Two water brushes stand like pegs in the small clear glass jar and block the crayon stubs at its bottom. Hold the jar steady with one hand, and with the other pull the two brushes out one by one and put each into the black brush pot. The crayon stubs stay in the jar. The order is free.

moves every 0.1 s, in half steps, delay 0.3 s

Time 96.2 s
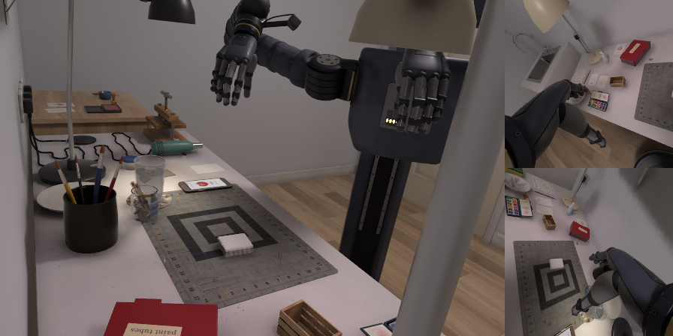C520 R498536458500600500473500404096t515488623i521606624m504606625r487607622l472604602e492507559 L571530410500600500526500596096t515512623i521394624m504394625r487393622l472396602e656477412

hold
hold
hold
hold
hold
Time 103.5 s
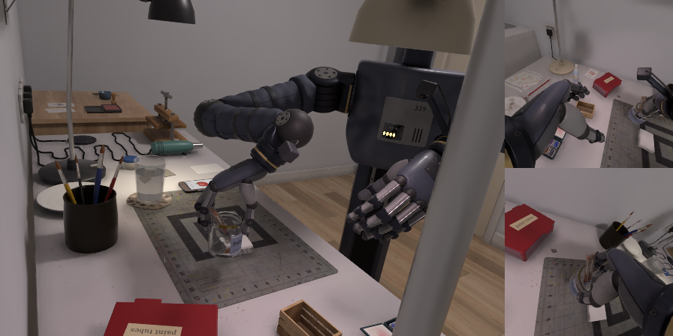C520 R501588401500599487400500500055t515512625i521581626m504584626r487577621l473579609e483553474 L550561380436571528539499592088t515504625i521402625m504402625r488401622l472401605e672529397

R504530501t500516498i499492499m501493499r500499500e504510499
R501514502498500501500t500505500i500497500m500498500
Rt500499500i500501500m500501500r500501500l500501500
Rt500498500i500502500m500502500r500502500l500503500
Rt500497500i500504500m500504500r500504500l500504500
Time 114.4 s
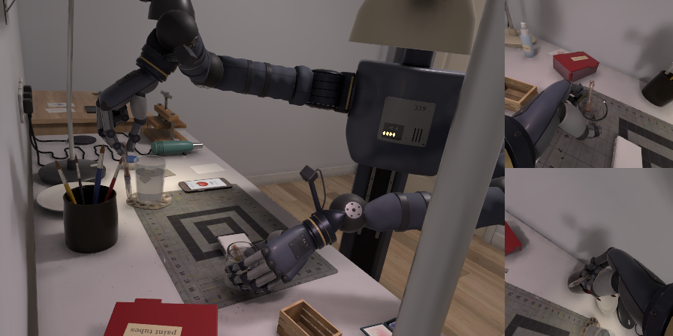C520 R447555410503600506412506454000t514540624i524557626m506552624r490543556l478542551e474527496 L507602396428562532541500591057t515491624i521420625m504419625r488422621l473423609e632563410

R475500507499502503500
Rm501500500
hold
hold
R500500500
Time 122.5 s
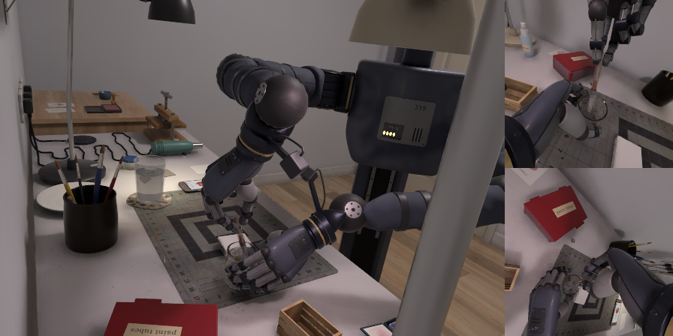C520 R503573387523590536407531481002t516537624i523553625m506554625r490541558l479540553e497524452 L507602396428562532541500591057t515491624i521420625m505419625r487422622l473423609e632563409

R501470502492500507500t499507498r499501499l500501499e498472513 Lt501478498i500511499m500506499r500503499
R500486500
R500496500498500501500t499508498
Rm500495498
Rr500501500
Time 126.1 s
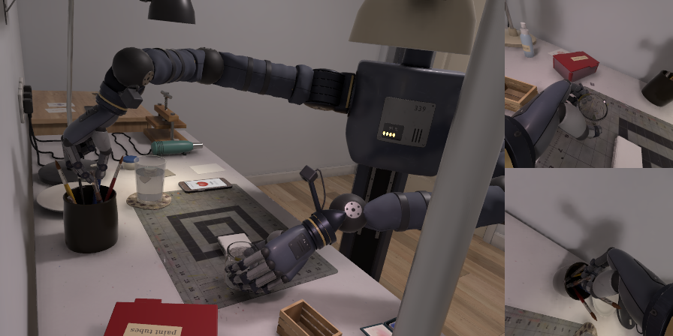C520 R431576417509599514409514461001t515537624i523553625m506554626r490543556l478541551e474525497 L507602396428562532541500591057t515491624i522420625m504419625r487422621l473423609e632563409

R505522502t500507498i499496499m500495498
R503514503t500502499i500499499m500498499
Rt500499500i500501500m500501500
Rt500498500i500503500m500502500
Rt500497500i500504500m500504500
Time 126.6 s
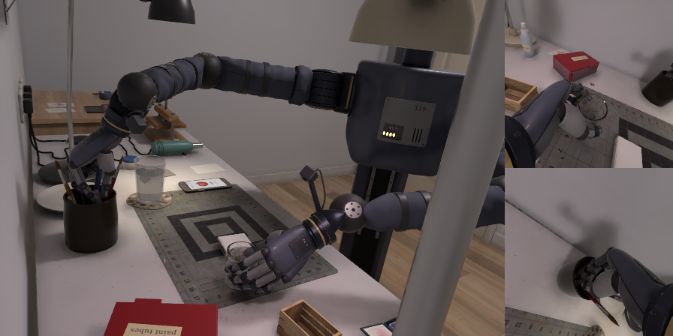C520 R432585418508599514409513461002t515537624i523553626m506554626r490543556l478541551e473528499 L507602396428562532541500591057t515491624i522420625m504419625r487422621l473423609e632563409

Rt500496500i500504500m500505500
Rt500494500i500508500m500509500r500498503l500500503
Rt500497500m500506500r500499503l500499503
Ri500504500r500498506l501498506
Rl500499504
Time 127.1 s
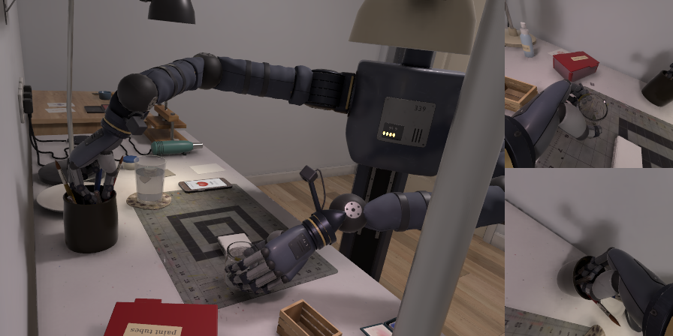C520 R432585419508599514409513461011t515532624i524558625m506559626r490543556l478541551e473528500 L507602396428562532541500591057t515491624i522420625m504419625r487422621l473423609e632563409

hold
Rm500500499r500500502l500500502
Rr500500502 Li499512499m499506499r501503500
Rr500500502
Rr500500502l501500501
R499496498 Lt501484499i499509499m500504499r501502500
R498474494 Lt500495500i500503500m500502500r500501500
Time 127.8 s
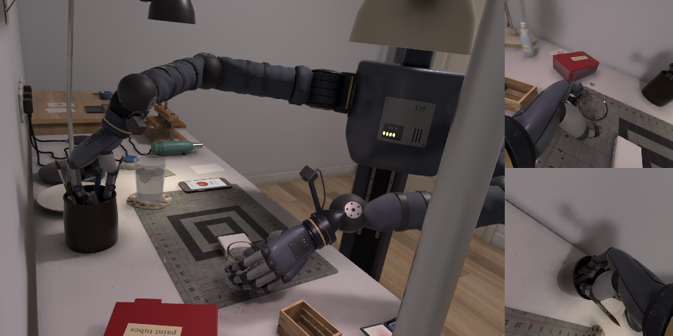C520 R432585419508599514409513461019t515530624i524563625m506563625r490541564l478540558e473528500 L507602396428562532541500591057t515491624i521420625m504419625r488422621l473423609e632563409

R499452490 Lt500501500i500499500m500499500r500499500l500499500
R509442471499504503500 Lt500502500i500498500m500498500r500498500l500497500
R526446448496508501500t500496500i500505500m500505500l500499501 L504496499t500503500i500496500m500496500r500496500l500496500
R548460438494512502500t500487500i500513500m500513500e513476453 L520484491t500504500i500496500m500496500r500495500l500495500
R568476440492516503500t500479500i500521500m500521500e513480459 L538468482t500510500i500487500m500488500r500485500l500483497
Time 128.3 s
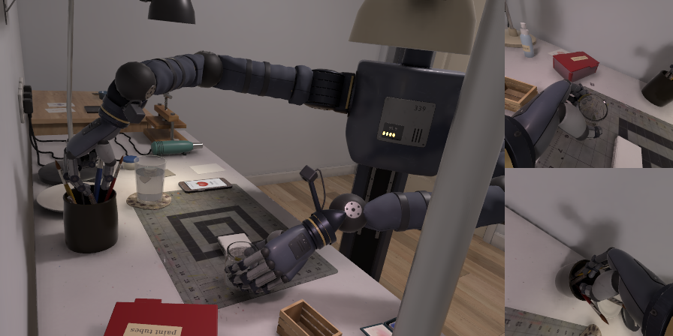C520 R432578417508599514409513461019t515530624i524563625m506563625r490541566l479540559e474527498 L507602396428562532541500591060t515493624i521419625m503418625r488421621l473423609e632563409

R585486457491516503500t500475500i500525500m500525500e508486476 L553452477t500510500i500486500m501487500r500485500l500482496
R596492477491516503500t500479500i500521500m500520500 L560442477r500487500
R600494490491516503500m500512500 L562432476t500502500
R602496495491516503500 L561424474r500498500
R601498498492516501500 L559424475
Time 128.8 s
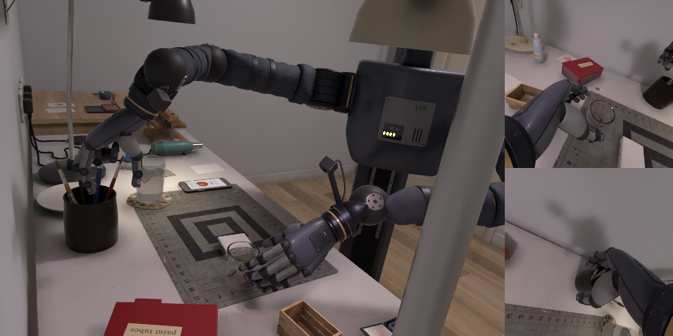C520 R449571402507600506404508473067t515506625i524589626m507588625r490541566l478539560e476522488 L516594391428562531540500592085t515504624i521404626m504404625r488405622l472404606e639559405

R601498498492514501500e509488478 L553430477
R603496497492514501500 L541448483
R603496497492516503500 L526468489
R601500496492516503500 L511484494
R599500497492514501500e523492451
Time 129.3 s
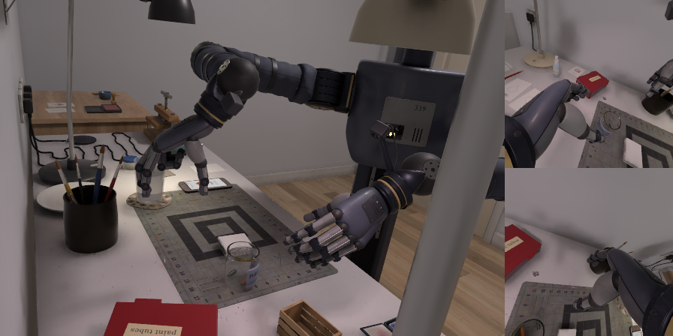C520 R477569400504600495401503487084t515497624i524596626m507596625r490541566l478539560e477520485 L532574385428562531540500592088t515505624i521402625m504402625r488401622l472401605e656545398

R590508498494514500500e527488450 L500500500
R576516499496512499500
R546526498498506501500
R515530499
R501520502
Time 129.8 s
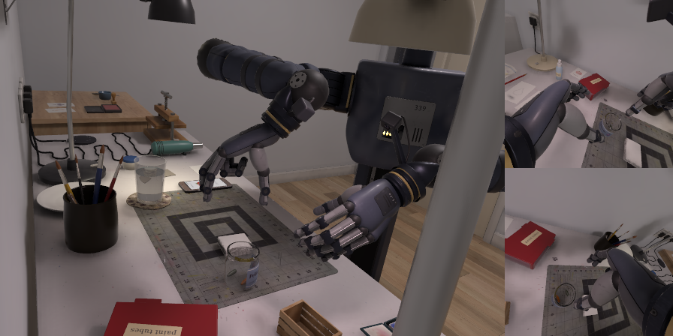C520 R504570399500599487400500501084t515497624i524596626m507596625r490541566l478539560e483518472 L534571384428562532541500591088t515505624i521402625m504402625r488401622l472401605e659541397

R501506502499500498500
hold
hold
hold
Rt500499500i500501500m500501500r500499501
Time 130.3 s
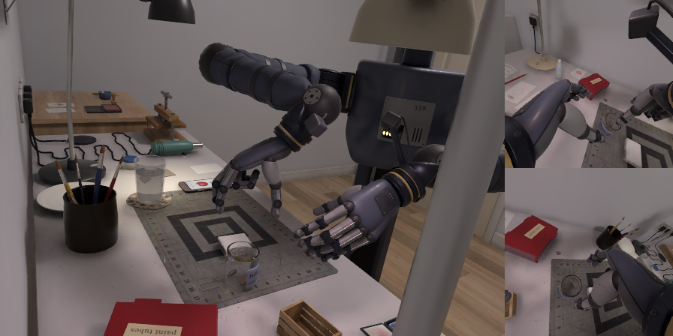C520 R508575399500599487400500503084t515497624i524596626m507596625r490541566l478539560e485520468 L534571384428562532541500591088t515505624i521402625m504402625r488401622l472401605e660542397

Rt500496500i499504500m499503500r500497512l501499504
Rt500493499i498507499m498507500r499508538l501500525
Rt500492499i497507499m498508500r496544553l497524545
Ri498505499m498507500r498568540l492559539
Rl492563516
Rr501523501l496538498
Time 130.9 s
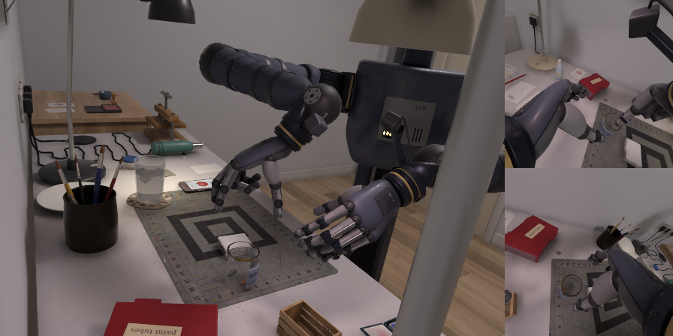C520 R508575399500599487400500503095t515492624i522602625m505601625r489541593l480536576e485520468 L534571384428562532541500591088t515505624i521402625m504402625r488401622l472401605e660542397

Rr500508498l500513495
Rr500504499l500506497
hold
hold
R500500500l500501499
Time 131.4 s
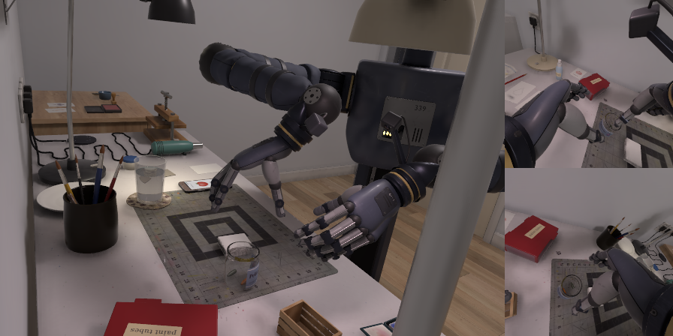C520 R508575399500599487400500503096t515488623i521606624m504606625r488604622l472601604e485520468 L534571384428562532541500591088t515505624i521402625m504402625r488401622l472401605e660542397

hold
hold
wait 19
R499520498t500508501i500492501m500496500r500495500l500496502
R501542496t500509501i500491501m500495500
R501556491i500493501m500495500r500495500
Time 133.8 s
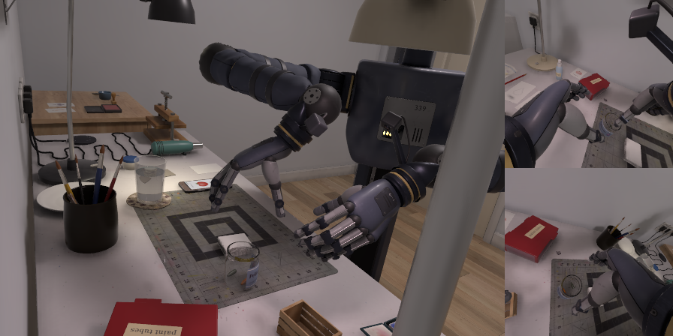C520 R508575399500599487400500503096t515488623i521606624m504606625r488607621l472601604e485520468 L534571384428562532541500591088t515505624i521402625m504402625r488401622l472401605e660542397

R501562491m500495500r500495500
R499562492i500499500m500495500r500495500
R500556494e505518490
R501544496
R501532496t500506500i500496500m500496500r500496500l500496502
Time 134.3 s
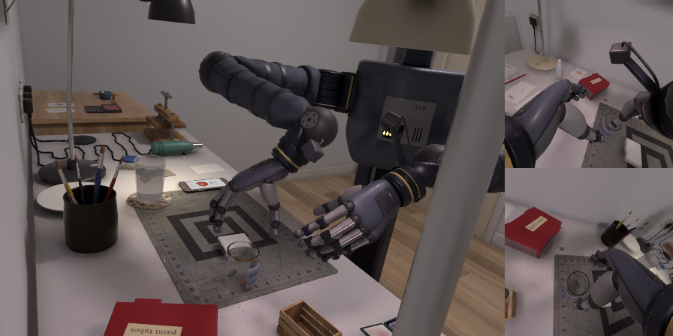C520 R508586397500599487400500503087t515497624i521597626m504600625r488600621l473595607e486525466 L534571384428562532541500591088t515505624i521402625m504402625r488401622l472401605e660542397

R501526497t500514500i500488500m500488500r500488500l500488502
R501522497t500514500i500488500m500488500r500488500
Rt500513500i500488500m500488500r500488500l500492501
R500502500t500501500i500499500m500496500r500494500l500499500
Rt500505500i500498500m500499500l500499500
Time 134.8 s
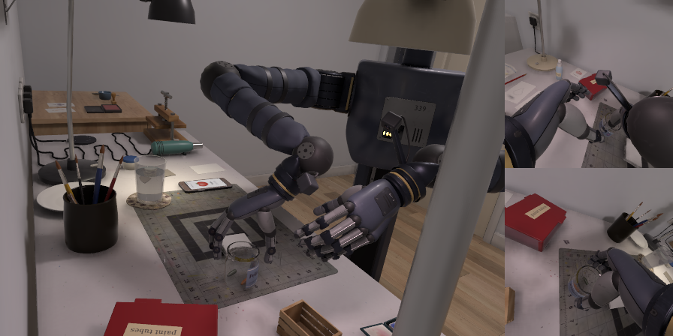C520 R508598396500599487400500503074t515503624i521591625m504592625r488592621l473590609e487530463 L534571384428562532541500591088t515505624i521402625m504402625r488401622l472401605e659542397

Rt500514499i500495500m500498499
Rt501521497i500491499m500496499
Rt501519498i500491499
Rt501520497i500488499m501491499r500497500l500497500
Ri499487499r500496500
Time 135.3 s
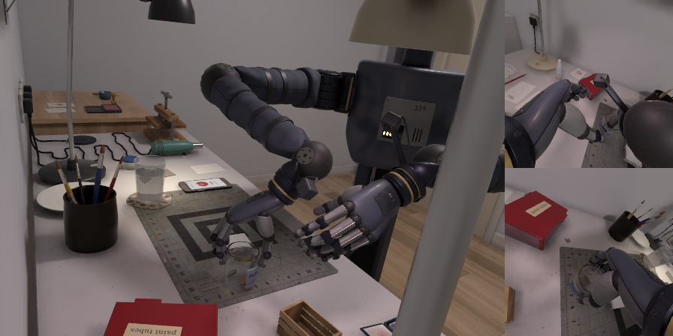C520 R508600395500599487400500503057t515512624i521583625m504585625r488581621l473582609e487531463 L534571384428562532541500591088t515505624i521402625m504402625r488401622l472401605e660542397

hold
Rm500491499
R500498500
R497484503
R493468505
R494458506
R494456506
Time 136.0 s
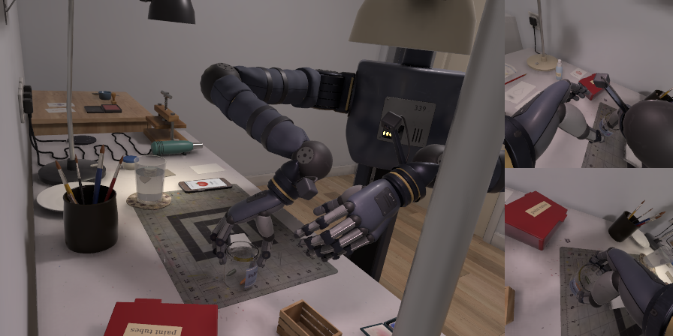C520 R508599395500599487400500503056t516513624i521582625m504585625r488579622l473579609e487531463 L534571384428562532541500591088t515505624i521402625m504402625r488401622l472401605e660542397

R496464506
R497476503
hold
hold
hold
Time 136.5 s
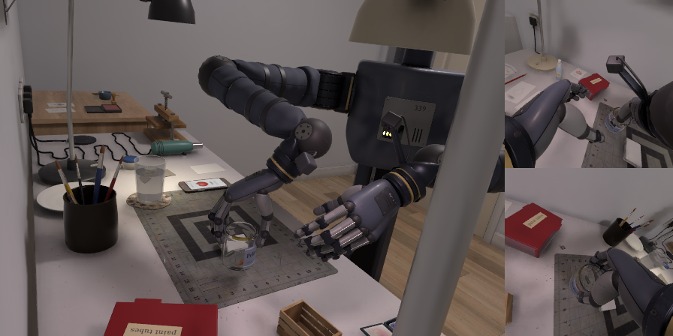C520 R506589397500599486400500503056t516513624i521582625m504585625r488579622l473579609e485527466 L534571384428562532541500591088t515505624i521402625m504402625r488401622l472401605e660542397

R480498520500496500500e487492524
R457496541500492500500
R435496557500488500500
R422498568500486500500
R419496571500486500500
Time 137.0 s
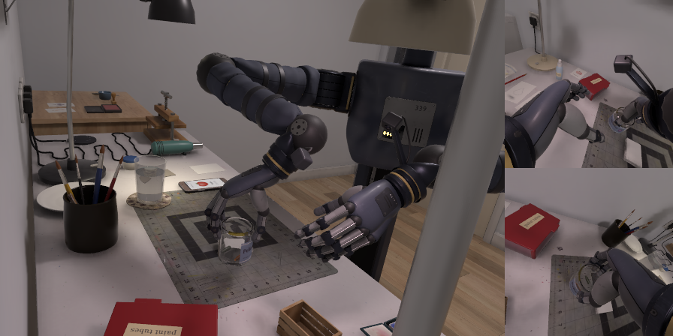C520 R504589398500599487400500502056t516513624i521582625m504585625r488579622l473579609e484526469 L535571383428562532541500591088t515505624i521402625m504402625r488401622l472401605e660541397

R422496572500486500500
R422496572500486500500t499520497i500488499r500498500
R419496571500486500500
R419496571500484500500
R419498571500484500500
